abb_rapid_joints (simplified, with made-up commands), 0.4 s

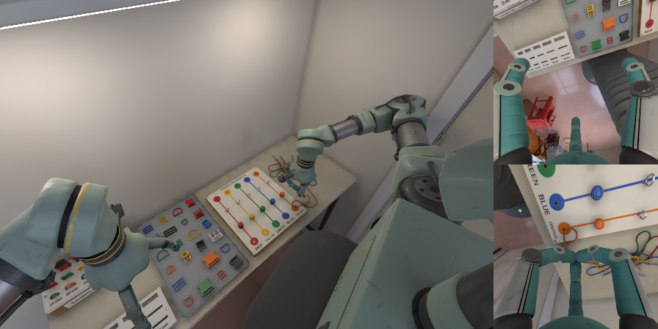R joints 79 78 -99 130 -132 91 -99, 326 -370 854, 0 0 -100, 59 -81 0, 3, tips 0 -8 133, 7 4 133, -11 6 132. L joints 111 42 -93 120 -108 112 -49, 405 171 1070, 0 0 -100, 0 -100 0, 142, tips 0 82 147, 71 -41 147, -71 -41 147. Torso joints 365. Base. Camera 159 149 1537, 43 -54 -73, -78 -62 -1
T_ROB_R: MoveAbsJ [78.7,78.2,-98.8,130.0,-132.0,91.3,-99.3], v10, fine, tool0;
T_ROB_R: g_MoveTo 3.1;
T_ROB_R: Set_thumb [0.0,-7.7,132.6];
T_ROB_R: Set_index [7.4,3.7,132.6];
T_ROB_R: Set_middle [-11.0,6.2,132.1];
T_ROB_L: MoveAbsJ [110.5,41.7,-93.0,119.7,-108.0,112.0,-48.6], v10, fine, tool0;
T_ROB_L: g_MoveTo 142.1;
T_ROB_L: Set_thumb [0.0,82.0,146.6];
T_ROB_L: Set_index [71.1,-41.1,146.5];
T_ROB_L: Set_middle [-71.1,-41.0,146.5];
Set_torso [365.1];
Set_base [0.0,0.0,0.0];

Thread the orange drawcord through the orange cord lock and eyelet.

T_ROB_R: MoveAbsJ [73.0,69.8,-103.6,130.3,-139.3,85.4,-85.2], v200, fine, tool0;
T_ROB_R: g_MoveTo 0.0;
T_ROB_R: Set_thumb [0.0,-5.0,130.5];
T_ROB_R: Set_index [3.1,1.7,129.8];
T_ROB_R: Set_middle [-6.0,3.8,129.7];
T_ROB_L: MoveAbsJ [110.6,41.6,-92.9,119.8,-108.0,112.0,-48.5], v10, fine, tool0;
Set_base [-0.1,0.0,0.0];
